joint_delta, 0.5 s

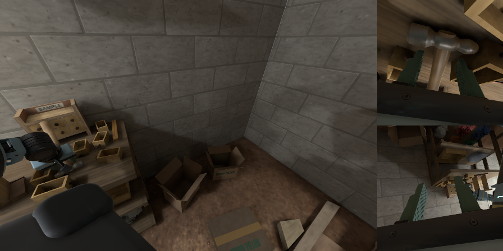R joints 102 71 -54 84 133 -100 -70, 469 -379 1098, -6 76 -64, -100 -8 1, 44. L joints 102 122 -100 116 54 -59 87, 220 712 867, 13 49 -86, -98 22 -2, 50. Torso joints 406. Base. Head 31 35. Camera 189 46 1329, 71 42 -57, 51 -86 0

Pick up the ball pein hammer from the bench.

R496500498500500502497500 L519482460470483520503500 T502 B500500500 E500500
